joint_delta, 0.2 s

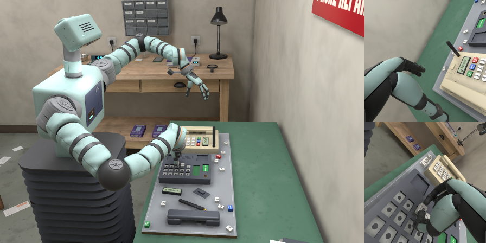R joints 60 50 -58 107 106 -68 -9, 428 -63 53, 0 0 -100, 3 100 0, 8, tips 15 24 91, 15 52 92, 6 38 52. L joints 93 89 -81 118 101 -58 46, 492 253 216, 0 0 -100, -91 42 0, 81, tips 13 10 103, 18 -89 104, 3 -90 105. Torso joints 259. Base. Camera 577 -1141 756, -10 90 -43, 99 10 -3

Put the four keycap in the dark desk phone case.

R497496500487515495478492t499507497i501493497m500500500 B500500500
